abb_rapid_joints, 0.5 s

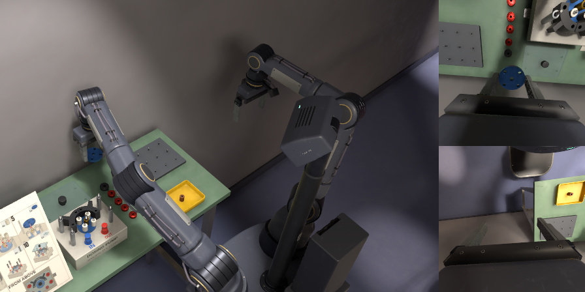R joints -27 5 -15 84 -18 95 11, 396 -244 256, 0 0 -100, 0 100 0, 110. L joints 5 46 28 44 -39 98 14, 608 235 164, 0 0 -100, -3 100 0, 57. Torso joints 433. Base. Camera -464 889 1479, 46 -54 -71, -67 -73 12
T_ROB_R: MoveAbsJ [-27.0,5.4,-15.0,84.2,-18.3,94.7,11.3], vmax, fine, tool0;
T_ROB_R: g_MoveTo 110.0;
T_ROB_L: MoveAbsJ [4.8,46.2,27.7,43.9,-39.2,97.7,14.0], vmax, fine, tool0;
T_ROB_L: g_MoveTo 56.6;
Set_torso [433.1];
Set_base [0.0,0.0,0.0];

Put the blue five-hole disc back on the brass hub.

T_ROB_R: MoveAbsJ [-27.0,5.5,-15.0,84.1,-18.3,94.6,11.2], vmax, fine, tool0;
T_ROB_L: MoveAbsJ [24.7,24.0,31.2,73.1,-32.2,88.1,8.4], vmax, fine, tool0;
T_ROB_L: g_MoveTo 46.6;
Set_base [0.0,-0.1,0.0];
